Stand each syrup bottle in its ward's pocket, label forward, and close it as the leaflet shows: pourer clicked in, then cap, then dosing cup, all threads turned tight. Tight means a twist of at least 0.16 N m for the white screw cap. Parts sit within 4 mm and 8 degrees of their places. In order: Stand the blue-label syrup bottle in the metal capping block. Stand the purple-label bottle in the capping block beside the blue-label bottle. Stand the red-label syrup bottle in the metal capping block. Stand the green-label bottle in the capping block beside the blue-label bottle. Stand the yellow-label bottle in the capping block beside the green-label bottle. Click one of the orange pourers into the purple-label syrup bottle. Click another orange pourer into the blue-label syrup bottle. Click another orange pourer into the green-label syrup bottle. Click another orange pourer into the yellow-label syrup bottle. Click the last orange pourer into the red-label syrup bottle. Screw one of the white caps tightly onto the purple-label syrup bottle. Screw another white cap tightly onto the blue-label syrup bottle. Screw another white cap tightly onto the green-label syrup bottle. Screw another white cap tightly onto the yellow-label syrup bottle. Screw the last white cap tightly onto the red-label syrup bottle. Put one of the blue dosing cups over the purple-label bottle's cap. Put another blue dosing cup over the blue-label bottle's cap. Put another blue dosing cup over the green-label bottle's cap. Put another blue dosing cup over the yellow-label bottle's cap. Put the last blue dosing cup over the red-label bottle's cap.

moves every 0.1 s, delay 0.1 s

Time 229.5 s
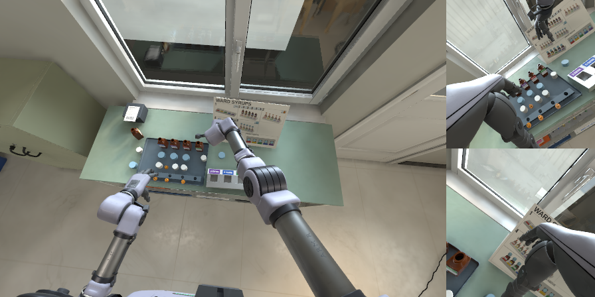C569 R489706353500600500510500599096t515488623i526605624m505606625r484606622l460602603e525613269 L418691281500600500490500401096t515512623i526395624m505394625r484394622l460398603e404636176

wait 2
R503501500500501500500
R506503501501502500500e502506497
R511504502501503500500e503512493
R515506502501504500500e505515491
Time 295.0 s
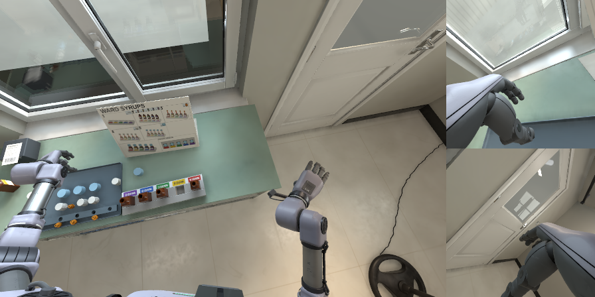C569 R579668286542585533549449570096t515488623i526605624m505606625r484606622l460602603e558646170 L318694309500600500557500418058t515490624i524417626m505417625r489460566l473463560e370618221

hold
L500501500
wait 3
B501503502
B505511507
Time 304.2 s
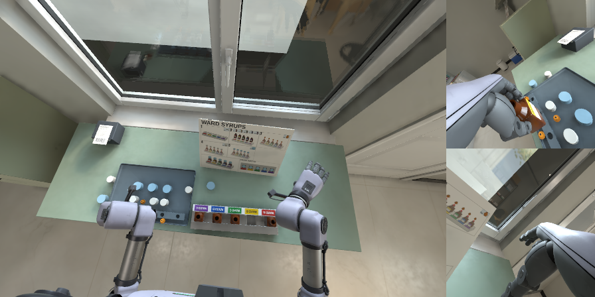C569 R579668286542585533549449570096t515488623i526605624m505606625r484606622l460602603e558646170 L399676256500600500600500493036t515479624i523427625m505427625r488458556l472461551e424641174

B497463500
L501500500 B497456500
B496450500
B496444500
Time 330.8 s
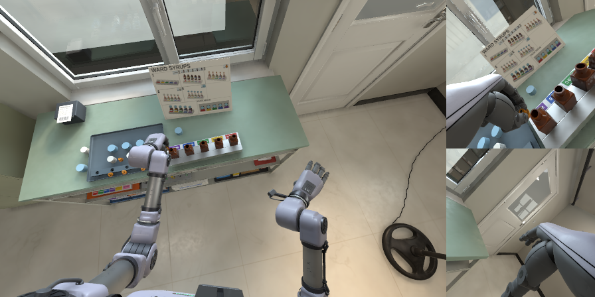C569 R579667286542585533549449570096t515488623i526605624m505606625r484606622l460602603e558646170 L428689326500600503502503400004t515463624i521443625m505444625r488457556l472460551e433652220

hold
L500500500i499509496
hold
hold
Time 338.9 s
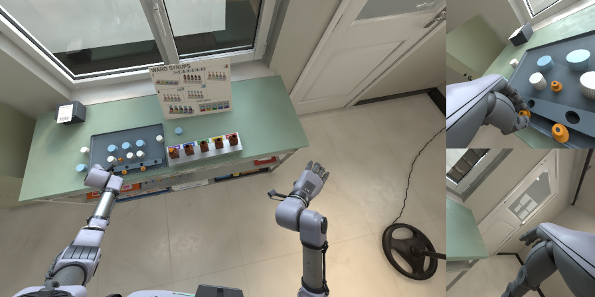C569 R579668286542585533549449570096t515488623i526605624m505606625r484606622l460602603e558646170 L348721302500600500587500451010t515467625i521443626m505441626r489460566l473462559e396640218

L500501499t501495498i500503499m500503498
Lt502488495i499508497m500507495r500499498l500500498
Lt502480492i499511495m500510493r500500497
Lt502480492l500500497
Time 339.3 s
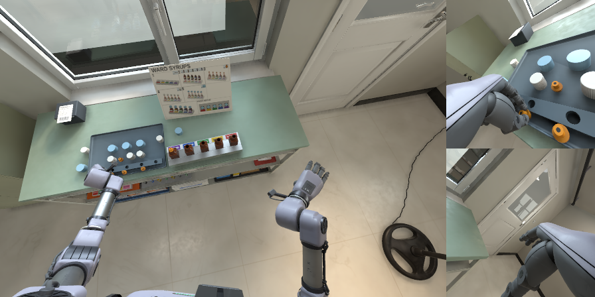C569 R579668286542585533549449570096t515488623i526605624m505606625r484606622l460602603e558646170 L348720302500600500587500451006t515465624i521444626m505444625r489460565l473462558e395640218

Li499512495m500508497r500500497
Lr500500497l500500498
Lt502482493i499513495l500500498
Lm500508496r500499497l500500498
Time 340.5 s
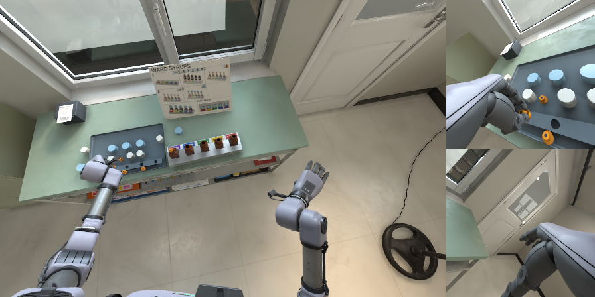C569 R579668286542585533549449570096t515488623i526605624m505606625r484606622l460602603e558646170 L357708311500600500576500435005t515464623i521444625m505444625r488458556l472460551e392638216

L548486549500530500500
L549486547500531500500
L549485544500531500500
L553485535500531500500
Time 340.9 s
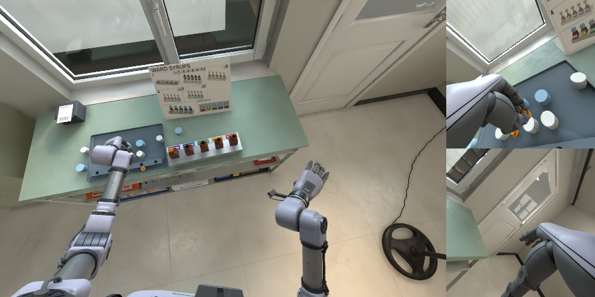C569 R579667286542585533549448570096t515488623i526605624m505606625r484606622l460602603e557646170 L378702331500600500540500408005t515464623i521444625m505444625r488458556l472460551e401642227

L559486524500531499500t501483494r500499499l500499500
L564487511500531499500
L565487499500529499500
L565487493500529500500
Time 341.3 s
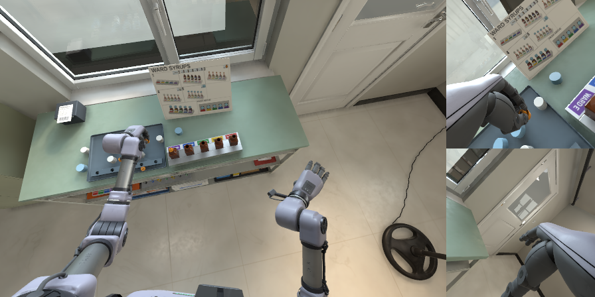C569 R579668286542585533549448570096t515488623i526605624m505606625r484606622l460602603e557646170 L404695340500600500496500400005t515464623i521444625m505444625r488457555l472459551e410644235

L567487492500529500500
L564488493499528499500
L560488493499526499500
L551490493499522499500
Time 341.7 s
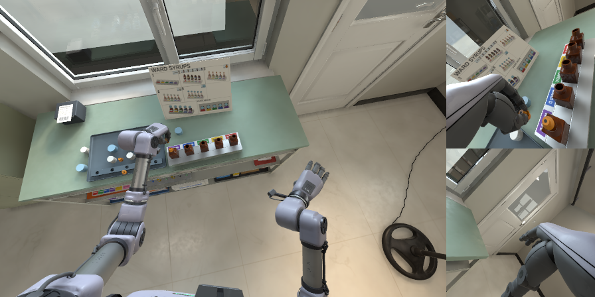C569 R579668286542585532549448570096t515488623i526605624m505606625r484606622l460602603e557646170 L431690337500600500456500410004t514464624i521446625m505444625r488457555l472459551e422648235

L540493494499517499500
L524496496499511500500
L510498499t502485495i499509496m500507496
Lt502488496i499507497m500506497
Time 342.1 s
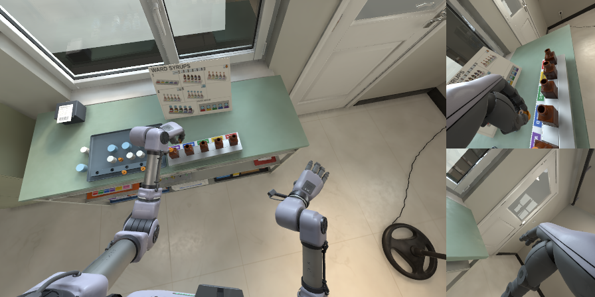C569 R579668286542585533549448570096t515488623i526605624m505606625r484606622l460602603e557646170 L446687335500600500437500422004t514464624i521446625m505444625r488457555l472459551e433648238

L500501499500500499500
hold
hold
hold
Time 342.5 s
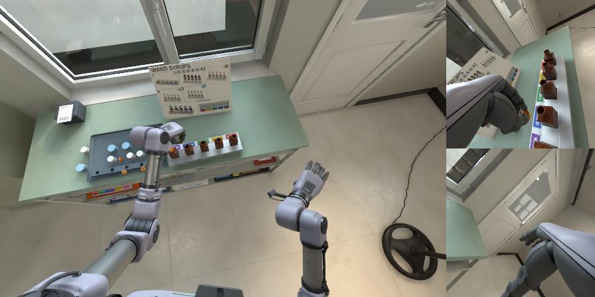C569 R579668286542585533549449570096t515488623i526605624m505606625r484606622l460602603e558646170 L446687335500600500437500422004t515464624i521446625m505444625r488457555l472459551e433648238

hold
L509504495503500500500
L517509490507500500500
L518513490507500500500i499508497
L512513493505500500500
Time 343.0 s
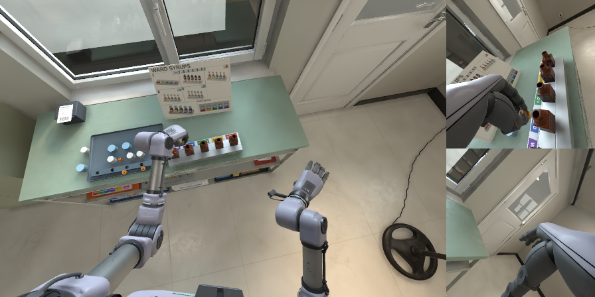C569 R579668286542585533549449570096t515488623i526605624m505606625r484606622l460602603e557646170 L451690332501600506437505422004t515464624i521446625m505444625r488457555l472459551e436650234

L505509498
L502507499
L500506500
L500506500
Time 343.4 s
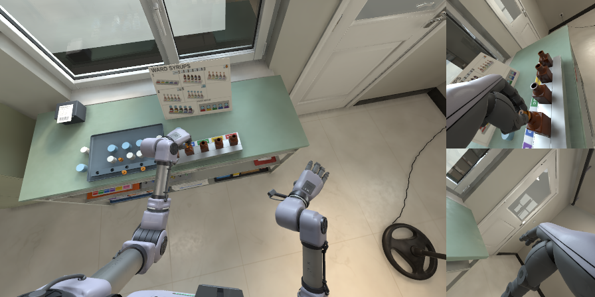C569 R579668286542585533549449570096t515488623i526605624m505606625r484606622l460602603e558646170 L453693331500600509437507422004t515464624i521446625m505444625r488457555l472459551e440651230

L500504500
hold
hold
hold
L500503500
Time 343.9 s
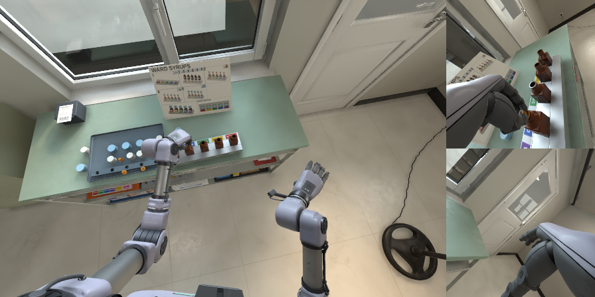C569 R579668286542585533549449570096t515488623i526605624m505606625r484606622l460602603e558646170 L453695331500600509437507422004t515464624i521446625m505444625r488457555l472459551e440651230

L500506500
L500506499
L500508498t502486496m500507497
L500510497t502484494i499509496m500508496
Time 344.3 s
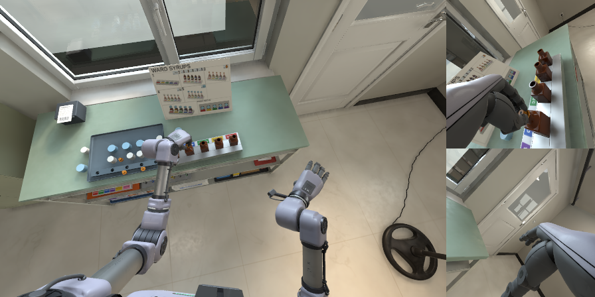C569 R579668286542585533549448570096t515488623i526605624m505606625r484606622l460602603e558646170 L453695332501600510437508422004t515465624i521446625m505444625r488457555l472459551e440651230

L500512497t502482494i499510496m500509496
Lt503480493
Lm500508496
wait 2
L499508497t501490497i500505498m500504498
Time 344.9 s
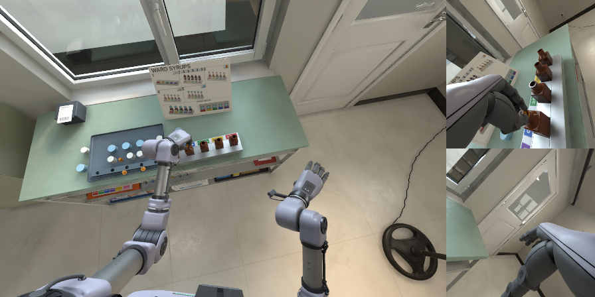C569 R579668286542585533549449570096t515488623i526605624m505606625r484606622l460602603e558646170 L453696332501599510437508422004t515465624i521446625m505445624r488457555l472459551e440651229

L499505498t500501500i500501500m500501500
L500503499i500499500m500499500
L500501499t500501500
Li500498500m500499500
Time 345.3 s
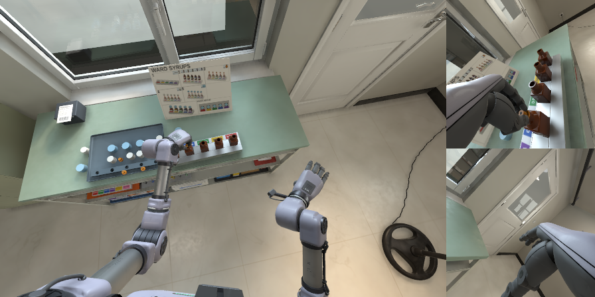C569 R579667286542585533549449570096t515488623i526605624m505606625r484606622l460602603e558646170 L453696331501600509437508422007t515466624i521445625m505444625r488457555l472459551e440651230

L499500500t500501500i500498500m500499500
Lt500505500i501494500m500494500r500500501
Lt500508500i501489500m500490500r500502505l500502504
Lt500506500i501490500r500501505l500501504
L500495500t500502500i500496500m500498500r500501505l500501504
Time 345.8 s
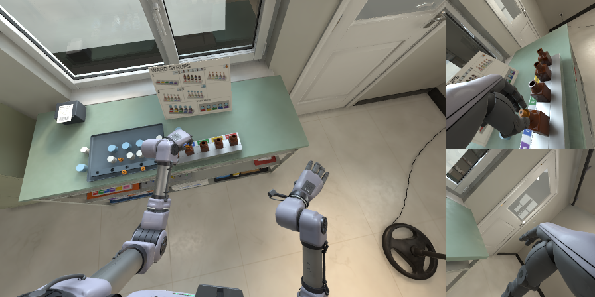C569 R579667286542585533549449570096t515488623i526605624m505606625r484606622l460602603e558646170 L453696331500600509437507422021t515472624i522437625m505436625r488458558l472461553e440651230

L500485500i500499500m500500501r500501505l500501504
L490479499500498500500r500501505l500501504
L470481497499494500500m500499500r500501504l500501503
L449491494498490500500r500501502l500501502
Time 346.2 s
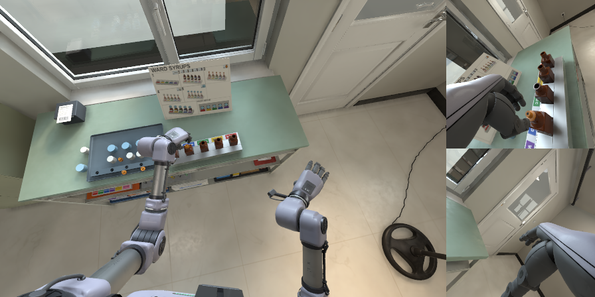C569 R579667286542585533549448570096t515488623i526605624m505606625r484606622l460602603e557646170 L450689331500600509439508421023t515473624i522434625m505434626r489459565l473462558e438651230

L437502493498488500500
L433509493499487500500
L434511493499487499500
L433512493498487499500
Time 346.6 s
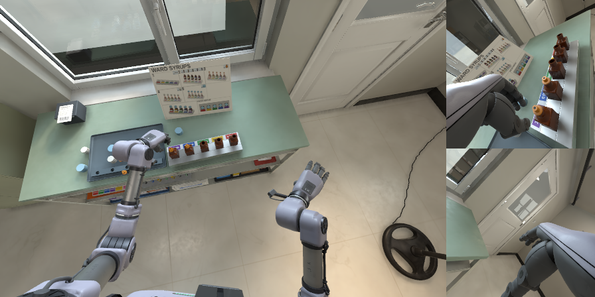C569 R579668286542585533549449570096t515488623i526605624m505606625r484606622l460602603e558646170 L424690328499600507454505411024t515473624i522434625m505434625r489460566l473463559e417648225

L431512493498487500500
L432512493499486500500
L432512492499486500500
L433512492498487500500
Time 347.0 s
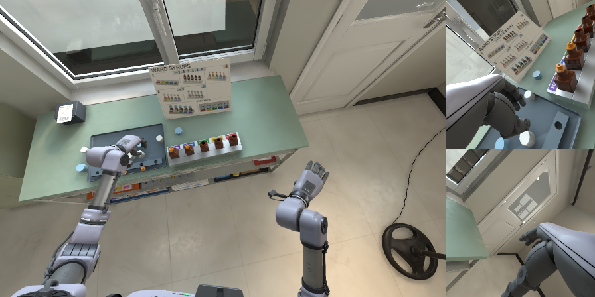C569 R579668286542585533549449570096t515488623i526605624m505606625r484606622l460602603e558646170 L394696325499600504473503404024t515473624i522434625m505434625r489460566l473463559e395640221

L434511493498487500500
L435511493499487500500
L436511493499487500500
L444510494499489500500
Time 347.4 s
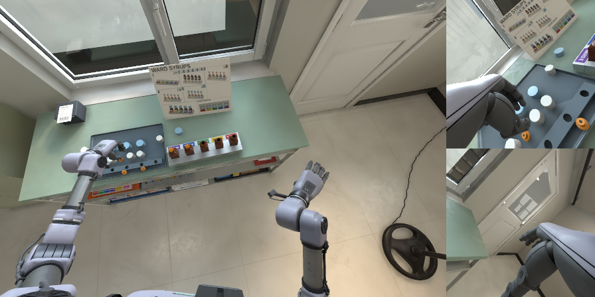C569 R579668286542585533549449570096t515488623i526605624m505606625r484606622l460602603e558646170 L366700322500600501491501400024t515473624i522434625m505434625r489460566l473463559e383631221

L458507496499492500500
L475505497500495500500
L488502498
hold
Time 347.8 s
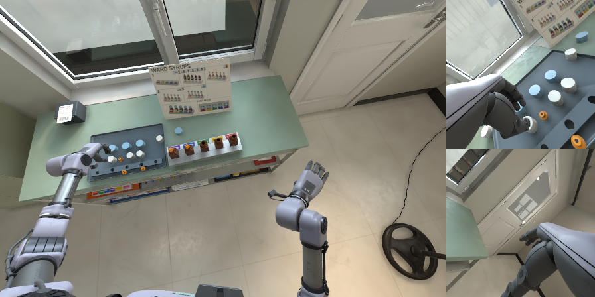C569 R579668286542585533549449570096t515488623i526605624m505606625r484606622l460602603e558646170 L350703321501600500502500400024t515473624i522434625m505434625r489460566l473463559e379627226

hold
hold
hold
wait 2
L505507502
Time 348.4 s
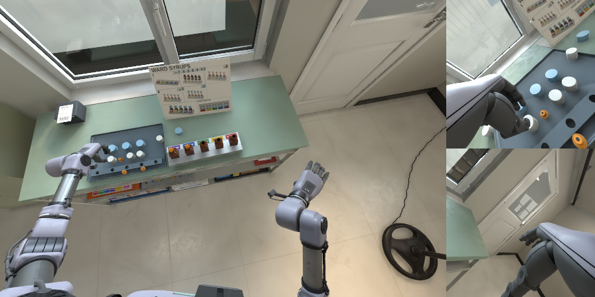C569 R579668286542585533549449570096t515488623i526605624m505606625r484606622l460602603e558646170 L350703320500600500502500400024t515473624i522434625m505434625r489460566l473463559e379627226

L509515503
L513522505
L514526505499500501500
L511527504
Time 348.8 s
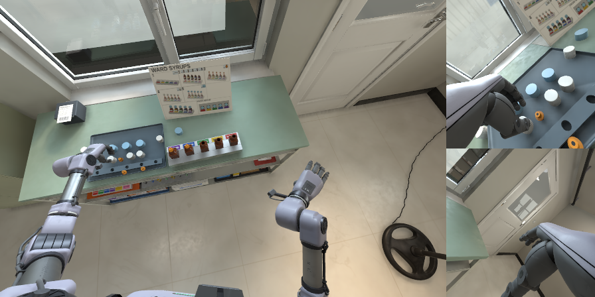C569 R579668286542585533549448570096t515488623i526605624m505606625r484606622l460602603e557646170 L353708322500600500502500400024t515473624i522434625m505434625r489460566l473463559e383630229

L506525502
L502521501
L501514500
L500508500
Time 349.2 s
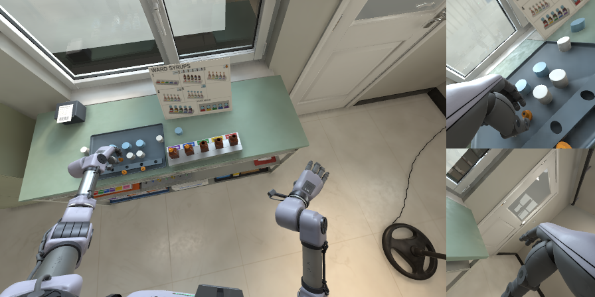C569 R579668286542585533549448570096t515488623i526605624m505606625r484606622l460602603e557646170 L357719323500600499502499400024t515473624i522434625m505434625r489460566l473463559e391634236

hold
hold
hold
Lm500501500
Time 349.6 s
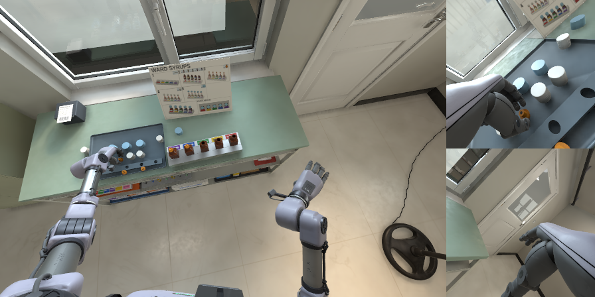C569 R579668286542585533549449570096t515488623i526605624m505606625r484606622l460602603e558646170 L357721323499600499502499400024t515473624i522434625m505434625r489460566l473463559e392634237

Lt500496500i500503500m500504500
hold
Lm500504500
Lt500497500i500503500m500505500
Lt500497500i500503500
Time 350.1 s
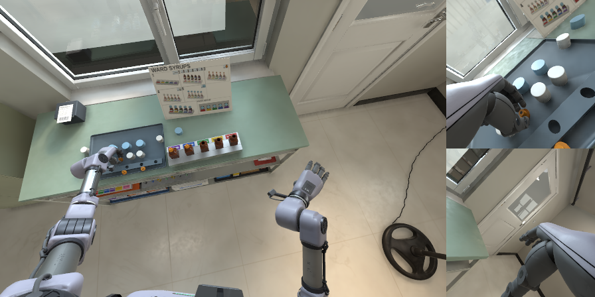C569 R579668286542585533549449570096t515488623i526605624m505606625r484606622l460602603e558646170 L357721323499600499502499400017t515469624i522437625m505438625r489460566l473463559e392634237

Li500503500m500505500
Lt500497500i500503500m500505500
Lt500501501i500503501m500500499
Lt500501500i500503500m500499499
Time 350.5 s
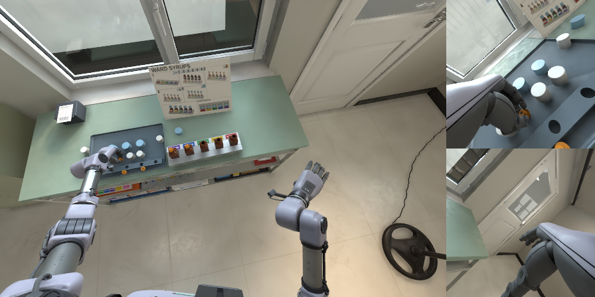C569 R579668286542585533549449570096t515488623i526605624m505606625r484606622l460602603e558646170 L357721323499600499502500400011t515467624i522440625m505442626r489460566l473463559e392634237

Li500505500
Li499506500
hold
Lt501498500i500502500
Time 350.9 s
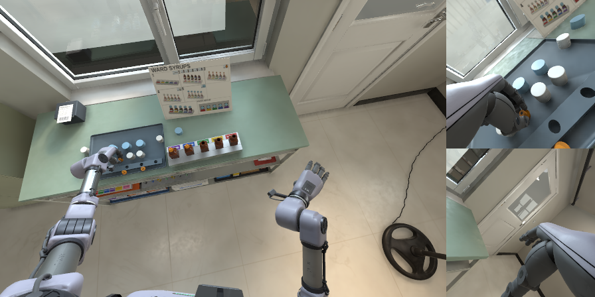C569 R579668286542585533549449570096t515488623i526605624m505606625r484606622l460602603e558646170 L357721323499600499502499400011t515469624i521444626m505441625r489460566l473463559e392634237

Lt501489498i500503498m500504499r500500499l500500499
Lt502481494i499507496m500507497r500500497l500500497
Lt502478492i499510495m500509496
Lt502483494i499509496m500508496r500500497
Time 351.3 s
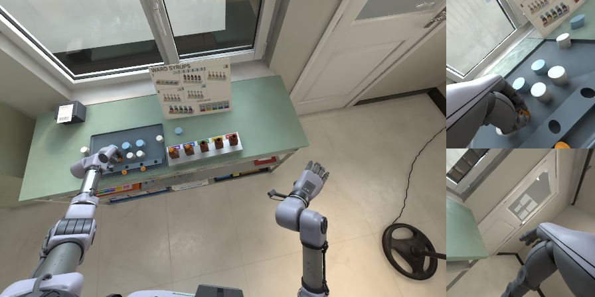C569 R579668286542585533549449570096t515488623i526605624m505606625r484606622l460602603e558646170 L357721323499600499502499400008t515466624i521445625m505442625r489460565l473463558e392634237

Lt502487496r500500497l500500498
Ll500500498
Lt502488496r500500497l500500498
L501499500r500499497l500499498
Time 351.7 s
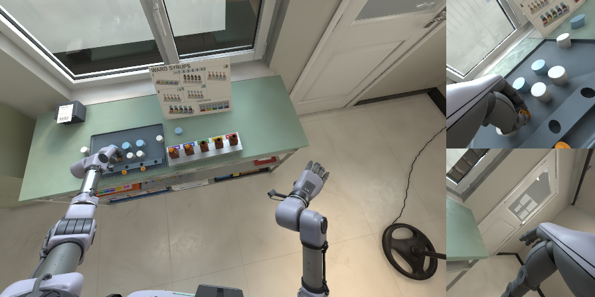C569 R579668286542585533549449570096t515488623i526605624m505606625r484606622l460602603e558646170 L357721323499600499502499400007t515465624i521445625m505442625r489460561l473463555e392634237

L501491500
L502481500t502487496i499511496m500503499r500499498l500499498
L512470504
L526466508t502486496m500504499r500499498l500499498
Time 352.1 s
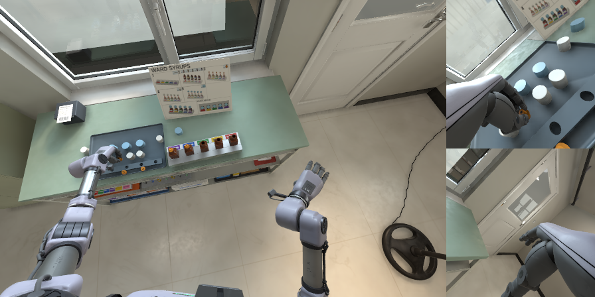C569 R579668286542585533549449570096t515488623i526605624m505606625r484606622l460602603e558646170 L357717323499600499502499400005t515465624i521444625m505445624r488459558l473462553e390634234

L541467513501501499500t502484495i499512496m500505498
L550472515500502499500t502482494i499514495m500506497r500499499l500499499
L556473517t502482493i499514494m500507497r500499499l500499499
L557474517500501500500i499514494
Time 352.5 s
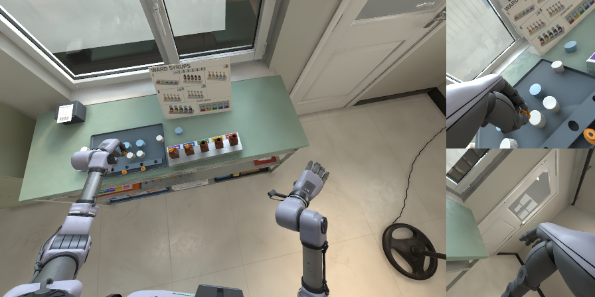C569 R579668286542585532549449570096t515488623i526605624m505606625r484606622l460602603e558646170 L372703327500600500501500400005t514464624i521445626m505444624r488458556l472461551e391636226

L556475517500501500500t503482493
L555475517500502499500
L554475517
L551477515500502500500
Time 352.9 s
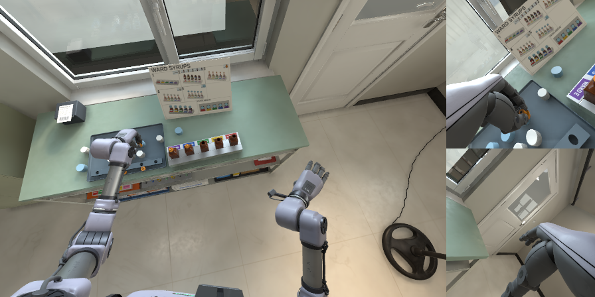C569 R579668286542585533549448570096t515488623i526605624m505606625r484606622l460602603e557646170 L397692334500600500499500400004t514464624i521445626m505445624r488457555l472460551e403643229

L543481513
L533485510
L517492505t503484494m500505497
Lt502488496i499511495m500503498
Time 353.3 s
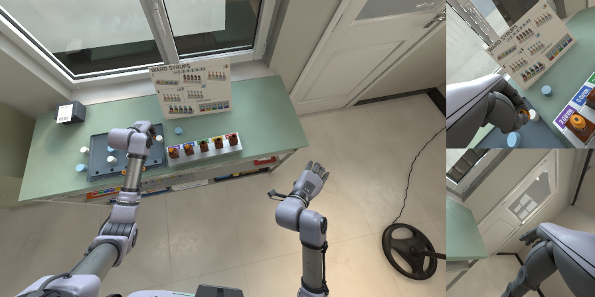C569 R579667286542585533549448570096t515488623i526605624m505606625r484606622l460602603e557646170 L415684340500600500498500400004t514464624i521445626m505445624r488457555l472460550e418647235

L500500500
Li499511496
hold
hold
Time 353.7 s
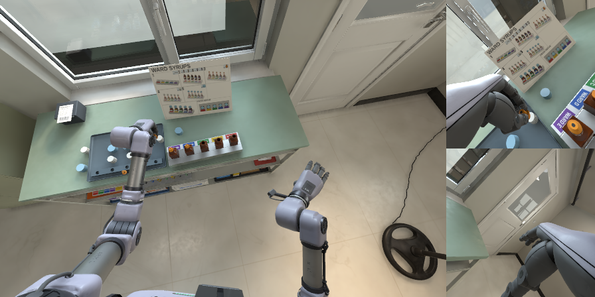C569 R579668286542585533549449570096t515488623i526605624m505606625r484606622l460602603e558646170 L416683340500600500497500400005t515464624i521444626m505444624r488457555l472460550e420647236

B498499496
B493496483
B485493465
B478491448
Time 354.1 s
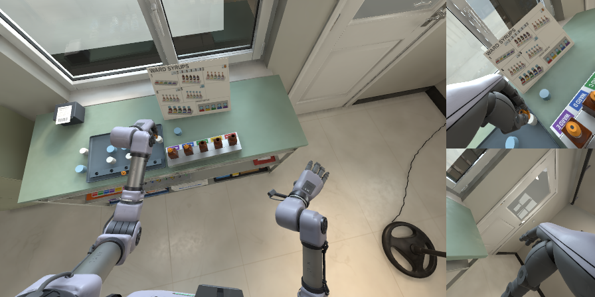C569 R579668286542585533549448570096t515488623i526605624m505606625r484606622l460602603e558646170 L416683340499600500497500400005t515464624i521445626m505444624r488457555l472460550e420647236

B474489439
B473488436
B475489440
B479491450
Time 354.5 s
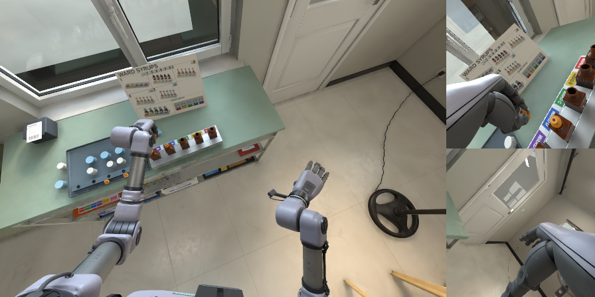C569 R579668286542585533549449570096t515488623i526605624m505606625r484606622l460602603e558646170 L416683340499600500497500400005t515464624i521445626m505444624r488457555l472460550e420647236

B485494464
B493497483
hold
hold
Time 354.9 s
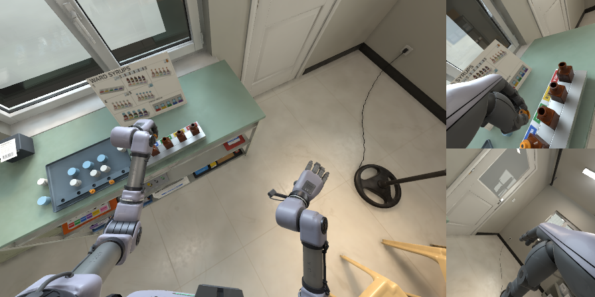C569 R579668286542585533549449570096t515488623i526605624m505606625r484606622l460602603e558646170 L416684340499600500497500400005t515464624i521445626m505444624r488457555l472460550e420647236

hold
hold
hold
hold
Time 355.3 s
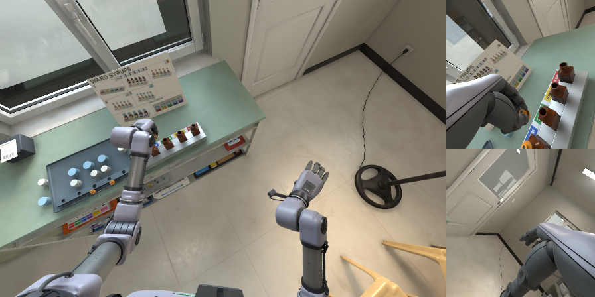C569 R579668286542585533549449570096t515488623i526605624m505606625r484606622l460602603e558646170 L416683340500600500497500400005t515464624i521445626m505444624r488457555l472460550e420647236

hold
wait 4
L505505501502500500500
L511510502503500499500t502488496i499512495m500503499
L516515502504500499500
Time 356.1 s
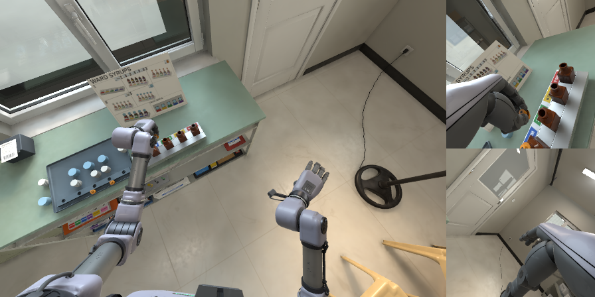C569 R579668286542585533549449570096t515488623i526605624m505606625r484606622l460602603e558646170 L418685340500600502497502400005t515464624i521445626m505444624r488457555l472460550e421647236

L515515503505500499500
L511516501
L505513500502500500500
L502509500
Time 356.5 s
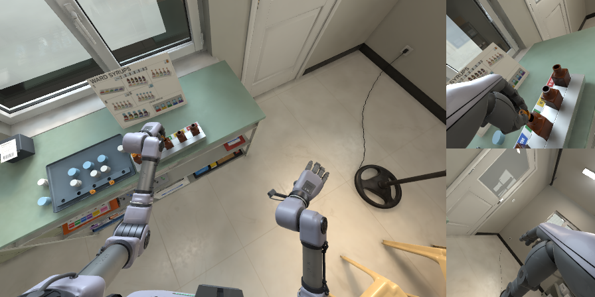C569 R579668286542585533549449570096t515488623i526605624m505606625r484606622l460602603e557646170 L423691341501600506497506400005t515465624i521445626m505445624r488457555l472460550e426649234

L501506500
L500506500
L500506500
L500504500
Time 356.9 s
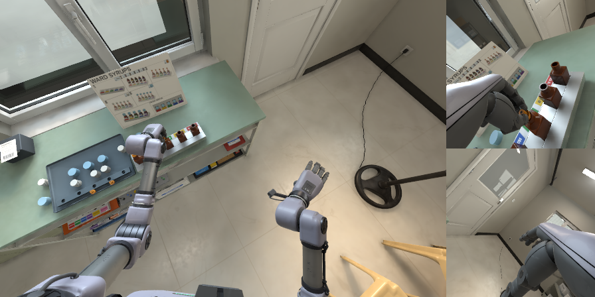C569 R579668286542585533549449570096t515488623i526605624m505606625r484606622l460602603e558646170 L423694341501600507497507400005t515465624i521445626m505445624r488457555l472460550e427649233

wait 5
L499500500
hold
hold
hold
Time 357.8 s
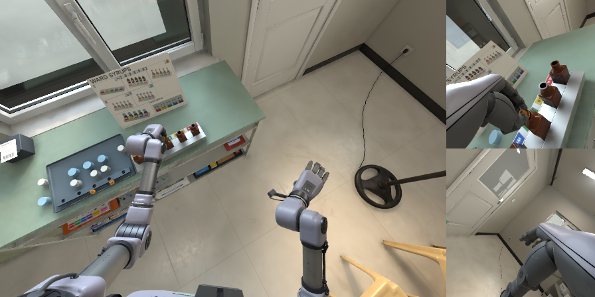C569 R579668286542585533549449570096t515488623i526605624m505606625r484606622l460602603e558646170 L423695341501600507497507400005t515465624i521445626m505445624r488457555l472460550e427649233

L500502500
L500505499
L500506499
L500507498t502487496i499513495
L500509498t503484495i499514494m500503499
